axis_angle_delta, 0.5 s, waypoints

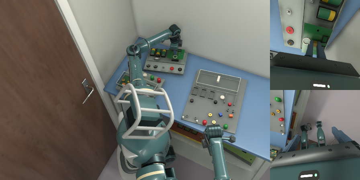R 334 -113 1103, 0 0 -100, 0 -100 0, 110. L 338 660 934, 0 0 -100, 40 92 0, 12. Base. Camera 93 -585 2477, -4 55 -84, 98 -15 -15

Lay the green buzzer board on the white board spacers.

right position: 0.0 0.0 0.0
left position: 0.0 0.0 -1.0; rotation: 0.27 0.28 -0.92 0.1; gripper: 0.0
base: 0.0 0.0 0.0
